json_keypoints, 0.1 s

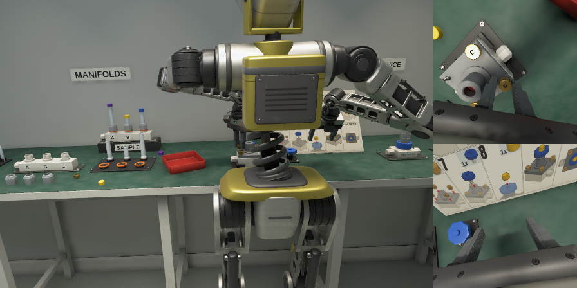R 391 -280 105, 52 -1 -85, -2 -100 0, 76. L 418 55 74, 0 0 -100, 81 59 0, 28. Base. Camera -751 155 451, 95 0 -30, -1 -100 -3
{"right": {"points": [328.9, -278.0, 207.3, 392.5, -231.3, 104.8, 390.4, -327.8, 105.1]}, "left": {"points": [417.7, 55.7, 193.9, 437.3, 69.7, 73.9, 398.2, 41.1, 74.0]}, "base": [0.0, 0.0, 0.000]}

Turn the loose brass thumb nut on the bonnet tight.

{"right": {"points": [329.0, -277.9, 207.4, 392.6, -231.3, 104.9, 390.5, -327.8, 105.1]}, "left": {"points": [417.8, 55.8, 195.1, 439.6, 72.7, 75.1, 396.1, 38.4, 75.1]}, "base": [-0.2, 0.0, 0.000]}
